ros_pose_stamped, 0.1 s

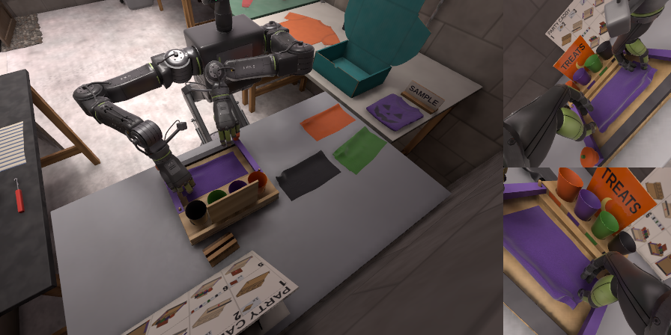R 422 -396 33, -13 0 -99, 97 22 -12, 18, tips 15 30 125, 23 64 126, 7 63 125, -10 41 66, -22 39 59. L 375 -207 105, 14 0 -99, -95 30 -13, 20, tips 15 -29 125, 23 -64 126, 6 -64 125, -10 -40 66, -22 -39 60. Base. Camera 874 -416 725, -47 30 -83, 53 85 1
right_pose: {position: {x: 0.4221, y: -0.3956, z: 0.0327}, orientation: {x: -0.624, y: -0.779, z: 0.041, w: 0.048}}
right_gripper: {position: 0.0181}
right_thumb: {thumb_x: 0.0149, thumb_y: 0.0303, thumb_z: 0.1248}
right_index: {index_x: 0.0233, index_y: 0.0636, index_z: 0.1257}
right_middle: {middle_x: 0.0066, middle_y: 0.0631, middle_z: 0.1255}
right_ring: {ring_x: -0.0096, ring_y: 0.0406, ring_z: 0.0659}
right_little: {little_x: -0.0216, little_y: 0.0392, little_z: 0.0593}
left_pose: {position: {x: 0.3747, y: -0.2065, z: 0.1052}, orientation: {x: -0.592, y: 0.803, z: -0.042, w: 0.055}}
left_gripper: {position: 0.0203}
left_thumb: {thumb_x: 0.0149, thumb_y: -0.0290, thumb_z: 0.1246}
left_index: {index_x: 0.0234, index_y: -0.0643, index_z: 0.1256}
left_middle: {middle_x: 0.0061, middle_y: -0.0644, middle_z: 0.1254}
left_ring: {ring_x: -0.0102, ring_y: -0.0399, ring_z: 0.0659}
left_little: {little_x: -0.0216, little_y: -0.0392, little_z: 0.0598}
base: {forward: 0.0000, left: 0.0000, turn_left: 0.000}

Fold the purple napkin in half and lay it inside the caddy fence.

right_pose: {position: {x: 0.4261, y: -0.3951, z: 0.0324}, orientation: {x: -0.624, y: -0.779, z: 0.041, w: 0.048}}
right_gripper: {position: 0.0180}
right_thumb: {thumb_x: 0.0148, thumb_y: 0.0303, thumb_z: 0.1248}
right_index: {index_x: 0.0236, index_y: 0.0643, index_z: 0.1257}
right_middle: {middle_x: 0.0066, middle_y: 0.0630, middle_z: 0.1255}
right_little: {little_x: -0.0215, little_y: 0.0392, little_z: 0.0594}
left_pose: {position: {x: 0.3746, y: -0.2066, z: 0.1052}, orientation: {x: -0.592, y: 0.803, z: -0.042, w: 0.055}}
left_gripper: {position: 0.0206}
left_thumb: {thumb_x: 0.0145, thumb_y: -0.0284, thumb_z: 0.1240}
left_index: {index_x: 0.0235, index_y: -0.0649, index_z: 0.1252}
left_middle: {middle_x: 0.0061, middle_y: -0.0643, middle_z: 0.1254}
left_ring: {ring_x: -0.0103, ring_y: -0.0400, ring_z: 0.0658}
left_little: {little_x: -0.0213, little_y: -0.0386, little_z: 0.0596}
